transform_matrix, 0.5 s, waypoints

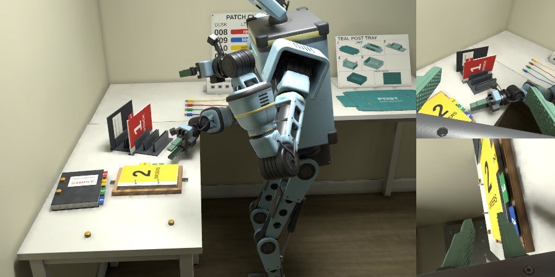R 439 127 913, 53 83 -18, 3 -24 -97, 31. L 322 286 1284, 54 -78 -32, -83 -55 -5, 110. Base. Camera 317 1637 1692, -1 -90 -43, -100 3 -2
right matrix: 0.848 0.032 0.529 0.439 -0.508 -0.236 0.828 0.127 0.151 -0.971 -0.184 0.913; gripper: 0.031
left matrix: 0.138 -0.832 0.538 0.322 -0.295 -0.553 -0.779 0.286 0.946 -0.051 -0.321 1.284; gripper: 0.110
base: 0.000 0.000 0.000

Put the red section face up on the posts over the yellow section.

right matrix: 0.849 0.424 0.314 0.468 -0.070 -0.500 0.863 -0.008 0.523 -0.755 -0.395 0.987
left matrix: 0.138 -0.831 0.538 0.322 -0.295 -0.553 -0.779 0.286 0.945 -0.051 -0.322 1.284
